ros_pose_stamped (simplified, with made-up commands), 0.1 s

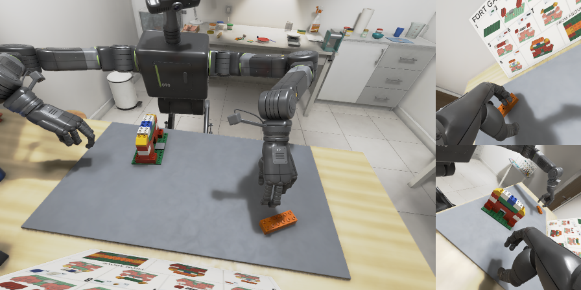R 503 -235 87, 0 0 -100, -2 100 0, 45, tips 15 17 124, 24 77 126, 7 77 125, -10 40 66, -21 39 60. L 654 314 85, -1 0 -100, -100 -9 1, 45, tips 15 -17 125, 24 -76 125, 7 -77 126, -10 -40 66, -22 -39 59. Base. Camera 965 172 525, -74 3 -68, -1 100 5
right_pose: {position: {x: 0.5027, y: -0.2350, z: 0.0868}, orientation: {x: -0.008, y: 1.000, z: 0.001, w: 0.001}}
right_gripper: {position: 0.0449}
right_thumb: {thumb_x: 0.0148, thumb_y: 0.0168, thumb_z: 0.1244}
right_index: {index_x: 0.0238, index_y: 0.0765, index_z: 0.1256}
right_middle: {middle_x: 0.0065, middle_y: 0.0767, middle_z: 0.1249}
right_ring: {ring_x: -0.0096, ring_y: 0.0404, ring_z: 0.0662}
right_little: {little_x: -0.0214, little_y: 0.0395, little_z: 0.0597}
left_pose: {position: {x: 0.6543, y: 0.3142, z: 0.0851}, orientation: {x: 0.737, y: -0.676, z: -0.002, w: 0.005}}
left_gripper: {position: 0.0448}
left_thumb: {thumb_x: 0.0149, thumb_y: -0.0168, thumb_z: 0.1247}
left_index: {index_x: 0.0241, index_y: -0.0764, index_z: 0.1254}
left_middle: {middle_x: 0.0067, middle_y: -0.0769, middle_z: 0.1256}
left_ring: {ring_x: -0.0100, ring_y: -0.0402, ring_z: 0.0658}
left_little: {little_x: -0.0216, little_y: -0.0393, little_z: 0.0592}
base: {forward: 0.0000, left: 0.0000, turn_left: 0.000}

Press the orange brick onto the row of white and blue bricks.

right_pose: {position: {x: 0.5027, y: -0.2350, z: 0.0869}, orientation: {x: -0.008, y: 1.000, z: 0.002, w: 0.001}}
right_gripper: {position: 0.0450}
right_thumb: {thumb_x: 0.0148, thumb_y: 0.0166, thumb_z: 0.1243}
right_index: {index_x: 0.0231, index_y: 0.0763, index_z: 0.1256}
right_middle: {middle_x: 0.0065, middle_y: 0.0773, middle_z: 0.1248}
right_ring: {ring_x: -0.0097, ring_y: 0.0403, ring_z: 0.0655}
right_little: {little_x: -0.0208, little_y: 0.0395, little_z: 0.0590}
left_pose: {position: {x: 0.6829, y: 0.3540, z: 0.0689}, orientation: {x: 0.795, y: -0.606, z: 0.000, w: 0.000}}
left_gripper: {position: 0.0447}
left_thumb: {thumb_x: 0.0148, thumb_y: -0.0169, thumb_z: 0.1247}
left_index: {index_x: 0.0240, index_y: -0.0770, index_z: 0.1253}
left_middle: {middle_x: 0.0067, middle_y: -0.0768, middle_z: 0.1256}
left_ring: {ring_x: -0.0101, ring_y: -0.0404, ring_z: 0.0653}
left_little: {little_x: -0.0212, little_y: -0.0394, little_z: 0.0590}
base: {forward: 0.0001, left: 0.0000, turn_left: 0.000}
